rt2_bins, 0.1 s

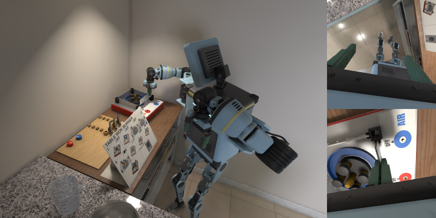R 73 -656 1037, 1 1 -100, -50 87 0, 2. L 326 166 1287, 0 0 -100, 0 -100 0, 110. Base. Camera 834 578 1825, -51 -67 -54, -83 55 10

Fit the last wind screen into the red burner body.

0 128 128 125 128 128 128 254 128 128 128 128 128 128 0 128 128 128
